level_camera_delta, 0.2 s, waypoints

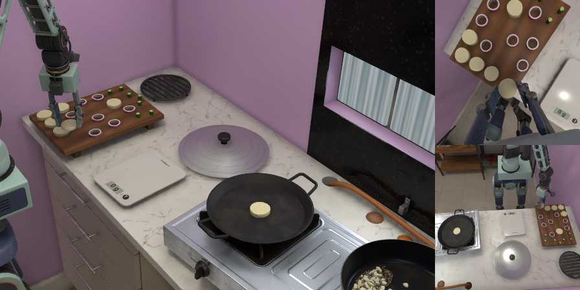R -417 975 1513, 1 99 14, 100 0 -8, 48. Base. Camera 1101, 1 57 82, 100 -2 0

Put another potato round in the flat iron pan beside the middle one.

R551434468499518500499 B500500500
